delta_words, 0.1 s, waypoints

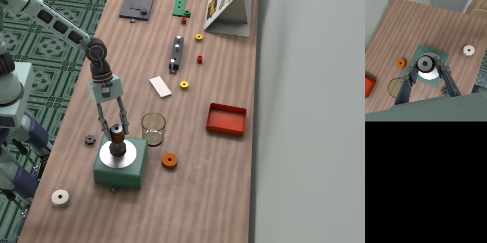R -131 1288 1035, 24 87 -42, -88 0 -48, 48. Base. Camera 2388, 5 76 64, 100 -7 0

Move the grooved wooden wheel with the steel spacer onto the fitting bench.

R up 29 away 2 tipaway 0 close 9 B500500500
